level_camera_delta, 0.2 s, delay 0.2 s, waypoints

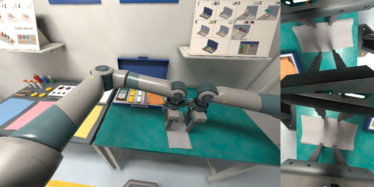R 281 520 313, -1 100 0, 10 0 99, 46. L 161 520 324, -1 100 0, -10 0 -100, 45. Base. Head 6 40. Camera 554, 0 65 76, 100 0 0

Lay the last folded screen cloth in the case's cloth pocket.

R501513499500500501500 L500516500 B500501500 E500499
